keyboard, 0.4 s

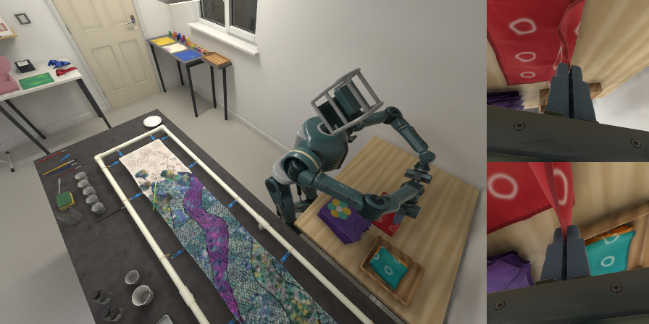R 802 924 410, 6 94 -33, 66 -29 -70, 2. L 971 921 584, -20 79 -57, 66 -32 -68, 2. Base. Camera 1830, 3 76 64, 100 -3 0

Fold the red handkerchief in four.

R> a22 f21 w21 k7 e1 x2 L> a25 f21 w21 k2 q1 l5
